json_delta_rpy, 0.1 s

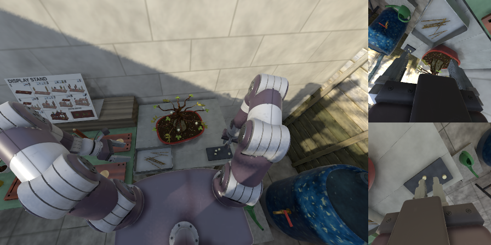R 333 -331 112, 7 -4 -100, -46 -89 0, 18. L 311 254 226, 8 -64 -77, 89 39 -23, 94. Base. Camera 12 -10 886, 55 -8 -83, -15 -99 0

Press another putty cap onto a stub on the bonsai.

{"right": {"position": {"x": -11.5, "y": -7.8, "z": -15.9}, "rotation": {"roll": 0.1, "pitch": 0.1, "yaw": -2.2}}}
